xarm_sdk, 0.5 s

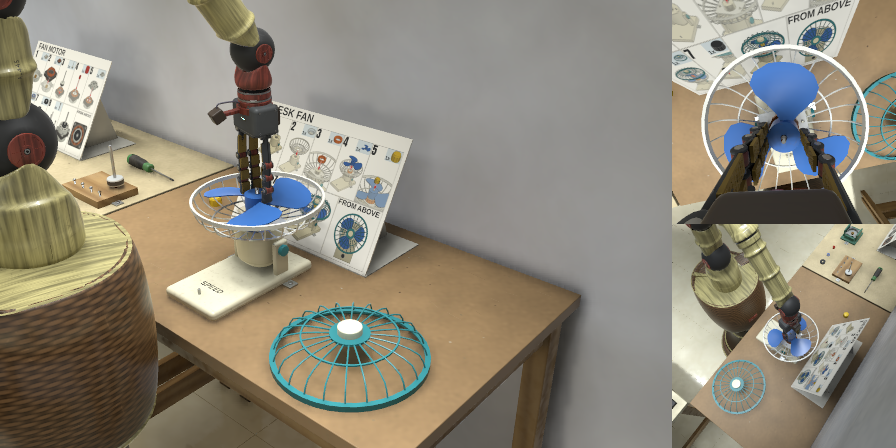R 474 54 194, -1 2 -100, 3 -100 -2, 51. Camera -146 -1129 779, 50 74 -45, 82 -57 0
arm.set_servo_cartesian([474.2, 54.2, 194.2, -179.0, 0.3, 1.7])
arm.set_gripper_position(325)

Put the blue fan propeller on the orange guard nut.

arm.set_servo_cartesian([474.2, 53.4, 192.8, -179.1, 0.3, 1.7])
arm.set_gripper_position(399)
